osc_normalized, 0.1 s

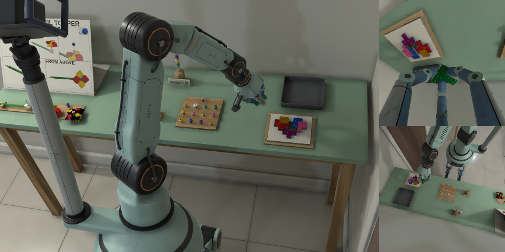R 395 -267 121, 35 -28 -89, 74 67 8, 23, tips 0 -20 147, 17 10 147, -16 9 146. Base. Camera -732 -447 1239, 63 25 -73, 24 -96 -12

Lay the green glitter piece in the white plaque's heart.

[-0.038, -0.163, -0.070, 0.153, 0.087, -0.234, 0.69, 0.000, 0.000, 0.000, 0.000, 0.000, 0.000, 0.000, 0.000, 0.000, 0.000, 0.000, 0.000]
